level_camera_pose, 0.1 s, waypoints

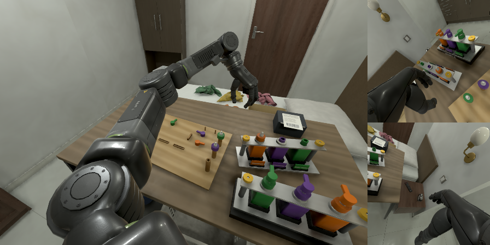R 483 206 -150, 0 100 0, 81 0 59, 96, tips 15 -12 123, 21 106 124, 4 106 125, -13 107 122, -28 104 102. L 218 326 532, 0 100 0, -78 0 62, 34, tips 15 -22 124, 23 -72 126, 7 -72 125, -10 -40 66, -21 -39 60. Base. Head 54 37. Camera 1397, -2 62 78, 100 3 0
R621552213500600500581500559096t500500500i500500500m500500500r500500500l500500500 L555581383500600500422500562034t500500500i500500500m500500500r500500500l500500500 B500500500 E500500

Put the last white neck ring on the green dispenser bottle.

L544584388500600500413500550043t500505500i500495500m500495500r500501500 E497500
